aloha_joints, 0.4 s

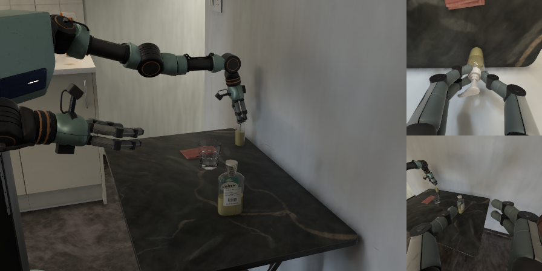R joints 33 24 99 83 -78 46, 618 -158 1125, 45 85 -27, 89 -45 5, 62, tips 0 -40 145, 12 39 147, -12 39 147. L joints 51 49 28 30 -77 -92, 517 734 864, 17 13 -98, -65 76 -1, 12, tips 0 18 144, 12 -11 147, -12 -11 146. Torso joints 682. Camera 1106 -795 1427, -41 83 -36, 90 45 1
[0.888, 0.862, 0.481, 0.522, -1.352, -1.606, 0.10, 0.000, 0.018, 0.144, 0.012, -0.011, 0.147, -0.012, -0.011, 0.146, 0.576, 0.415, 1.727, 1.452, -1.353, 0.808, 0.49, 0.000, -0.040, 0.145, 0.012, 0.039, 0.147, -0.012, 0.039, 0.147, 0.682]

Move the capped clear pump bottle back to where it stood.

[0.948, 0.854, 0.397, 0.482, -1.317, -1.639, 0.00, 0.000, -0.007, 0.132, 0.012, 0.011, 0.136, -0.012, 0.008, 0.137, 0.576, 0.414, 1.727, 1.451, -1.354, 0.809, 0.49, 0.000, -0.041, 0.146, 0.012, 0.039, 0.147, -0.012, 0.040, 0.147, 0.682]
